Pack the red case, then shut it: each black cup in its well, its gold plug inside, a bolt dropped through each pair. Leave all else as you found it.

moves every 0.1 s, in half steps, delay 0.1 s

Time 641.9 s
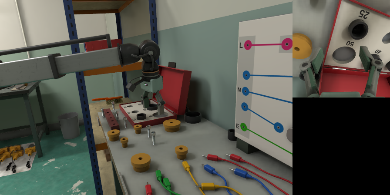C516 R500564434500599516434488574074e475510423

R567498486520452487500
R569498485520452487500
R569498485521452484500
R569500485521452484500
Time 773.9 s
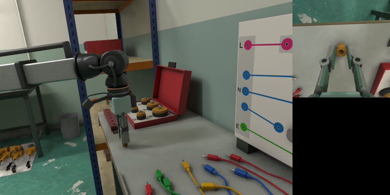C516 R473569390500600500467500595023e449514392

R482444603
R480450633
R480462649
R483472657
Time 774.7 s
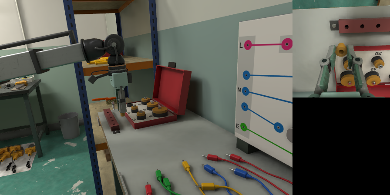C516 R469557429500600499467501595023e444504423

R499494664
R502498664
R506502664
R509506662
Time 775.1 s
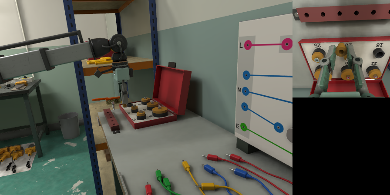C516 R468556453500600499467501595023e444503445

R512510646
R511512623
R508514592
R507512560
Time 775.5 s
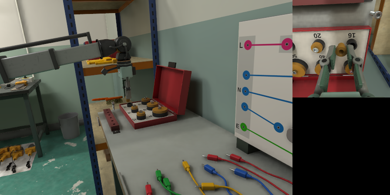C516 R470558475500600499467501595023e447503465

R502510534
hold
hold
hold
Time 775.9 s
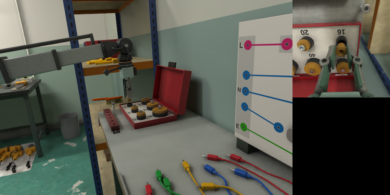C516 R471559481500600500467500595023e448505471

hold
R501510502
R503518501
R503530501
R502534499
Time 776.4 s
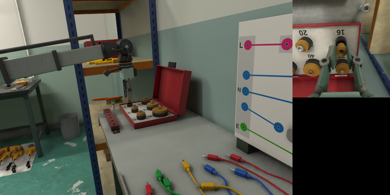C516 R471560481500600500467500595023e448506471

R500534500
R500528500
hold
hold
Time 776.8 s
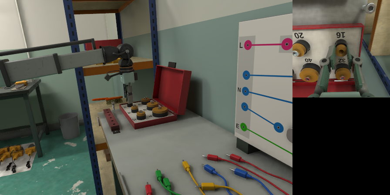C516 R471566481500600500467500595023e448510471

hold
hold
R500500500500500500510
R500500500500500500508
hold
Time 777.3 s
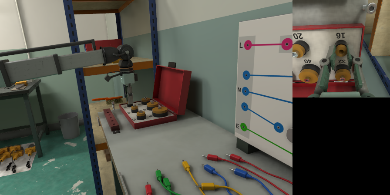C516 R471566481500600500467500595025e448511471

hold
R500498500
R498486501
R494472501
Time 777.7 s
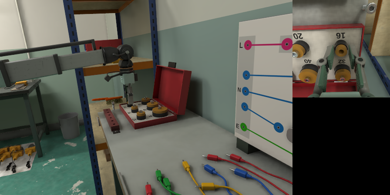C516 R471566481500600500467500595031e448511471

R474462507
R446458512
R416468520
R397482524
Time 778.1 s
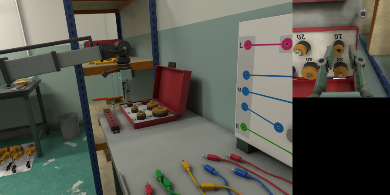C516 R467561482500600500467500595031e445507472

R402494524
R418504521
R445506513
R465508508
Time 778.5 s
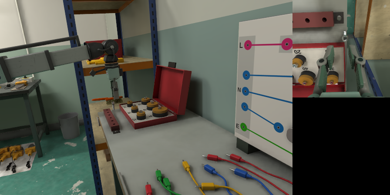C516 R454559485500600500467500595031e431505474

hold
hold
hold
hold
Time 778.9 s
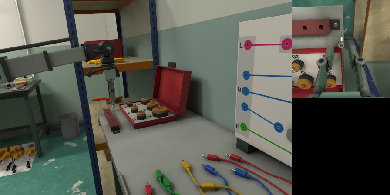C516 R449560486500600500467500595031e427506475

R500510500500500500496
R500518500
R500528500
R500532500
R500528500
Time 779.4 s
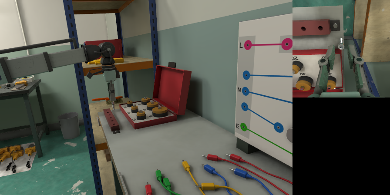C516 R449562486500600500467500595027e427508475

R500522500
hold
hold
hold
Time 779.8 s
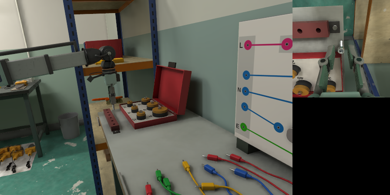C516 R449566486500600500467500595027e427511475

hold
R500500500500500500473
hold
hold
hold
